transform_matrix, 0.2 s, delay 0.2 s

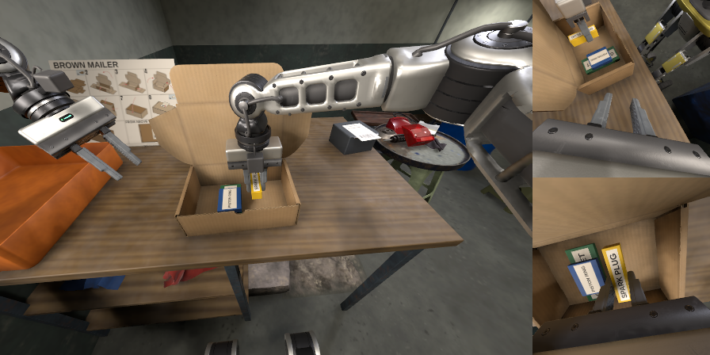R 437 -9 67, -1 0 -100, 3 -100 0, 23. L 423 248 154, -18 -55 -82, -81 56 -19, 33. Base. Head -5 42. Camera 124 -7 375, 74 -7 -67, -9 -100 0
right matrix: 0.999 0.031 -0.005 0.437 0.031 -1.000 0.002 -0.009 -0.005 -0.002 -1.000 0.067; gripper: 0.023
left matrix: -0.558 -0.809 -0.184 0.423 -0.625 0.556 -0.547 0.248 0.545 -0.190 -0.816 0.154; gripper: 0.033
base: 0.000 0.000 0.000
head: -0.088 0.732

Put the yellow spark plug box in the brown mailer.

right matrix: 0.999 0.031 -0.003 0.437 0.031 -0.999 0.003 -0.009 -0.003 -0.004 -1.000 0.024; gripper: 0.016
head: -0.087 0.731
